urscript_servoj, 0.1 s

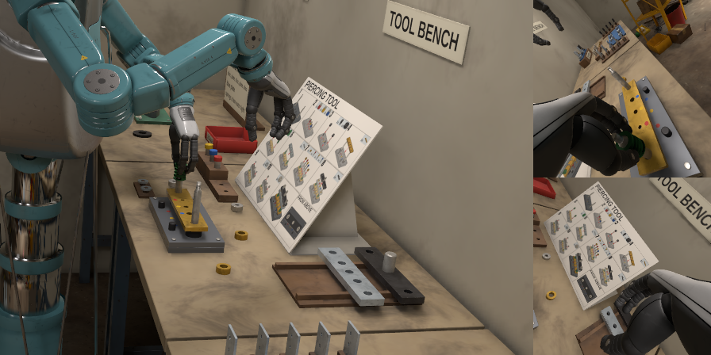R joints 45 51 -30 110 67 -79 1, 481 -251 1113, 0 0 -100, 79 61 0, 45, tips 15 17 124, 24 77 125, 6 77 125. L joints 36 36 -68 121 37 -61 12, 324 37 938, 0 0 -100, -46 89 0, 22, tips 15 -28 124, 24 -65 125, 7 -66 125. Torso joints 431. Base. Camera 325 -1789 1520, 10 95 -31, 99 -7 12
servoj([0.7818, 0.8856, -0.5242, 1.9164, 1.1732, -1.3755, 0.0154]) # right
rq_move(136) # right
set_thumb([0.015, 0.017, 0.124]) # right
set_index([0.024, 0.077, 0.125]) # right
set_middle([0.006, 0.077, 0.125]) # right
servoj([0.6212, 0.6306, -1.1929, 2.1098, 0.6415, -1.0608, 0.2038]) # left
rq_move(197) # left
set_thumb([0.015, -0.028, 0.124]) # left
set_index([0.024, -0.065, 0.125]) # left
set_middle([0.007, -0.066, 0.125]) # left
set_torso([0.431])
set_base([0.000, 0.000, 0.0000])

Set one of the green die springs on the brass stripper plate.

rq_move(135) # right
set_middle([0.006, 0.076, 0.125]) # right
servoj([0.5859, 0.6223, -1.2103, 2.0475, 0.6086, -0.9951, 0.1773]) # left
rq_move(235) # left
set_thumb([0.016, -0.041, 0.121]) # left
set_index([0.023, -0.059, 0.124]) # left
set_middle([0.006, -0.059, 0.123]) # left
